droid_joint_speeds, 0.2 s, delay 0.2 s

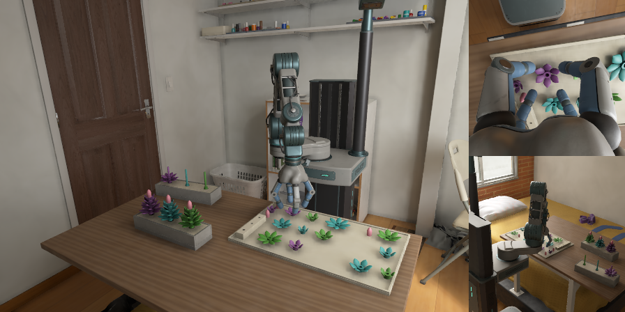R joints 34 -69 12 137 0 31 -2, 416 60 54, -1 0 -100, 80 60 0, 66, tips 0 -42 157, 42 0 157, 0 43 157, -43 0 157. Torso joints 584. Base. Camera 1450 539 601, -78 -55 -30, -57 82 -4

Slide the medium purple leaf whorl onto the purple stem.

[-0.01, 0.01, 0.15, 0.02, 0.00, -0.17, 0.00, 0.59, 0.000, 0.000, 0.000, 0.000, 0.000, 0.000, 0.000, 0.000, 0.000, 0.000, 0.000, 0.000, 0.000, 0.000, 0.000, 0.00]
